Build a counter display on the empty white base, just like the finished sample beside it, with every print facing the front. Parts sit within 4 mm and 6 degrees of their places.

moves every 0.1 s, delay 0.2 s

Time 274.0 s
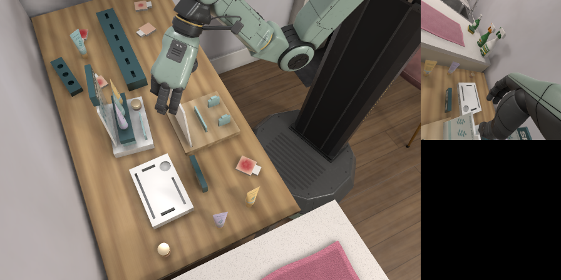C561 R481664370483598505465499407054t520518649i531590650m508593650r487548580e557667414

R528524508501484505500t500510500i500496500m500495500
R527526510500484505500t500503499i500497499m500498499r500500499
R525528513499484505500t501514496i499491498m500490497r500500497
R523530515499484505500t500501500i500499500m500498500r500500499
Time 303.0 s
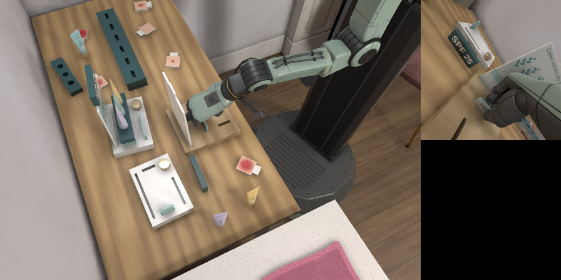C561 R494723393481592533410497456003t520544649i531566651m508566650r487548580e608678429

Rt501509497i499495499r500500496
R500495500t501507498i499496499m500496499r500500497
R500488500r500500497
R499483500r500500497
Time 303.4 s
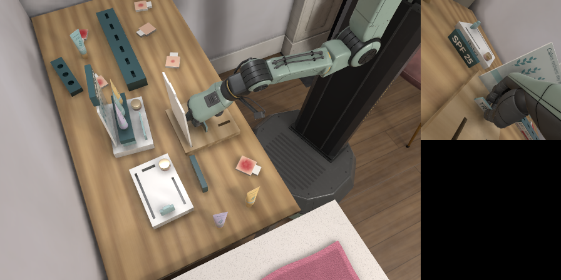C561 R494723393481592533410498456002t520546648i531567650m508567650r487548575e608678429

R500482500m500496498r500501497
R500488500
Rr500501497
hold
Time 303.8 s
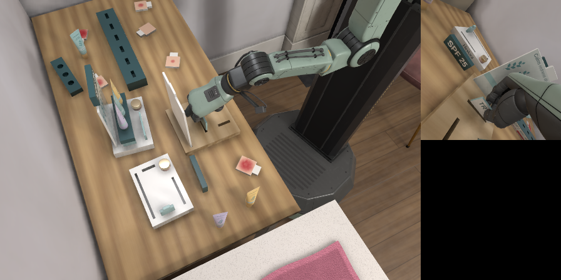C561 R494716393481592533410497456002t520545649i531567650m508566650r487549571e607678428

hold
R507492493r500501498
R515484484
R521479472
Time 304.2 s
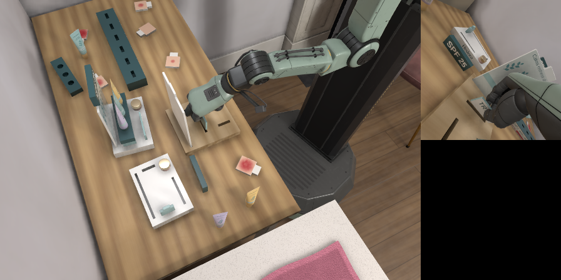C561 R495716393481592533410498456002t520545649i531567650m508566650r487550569e607678428

R523477460t501509497r500501499
R515478449501499500500t501510497i499495498m499496498
R502482442t501511496m499495497
R486491440501499500500
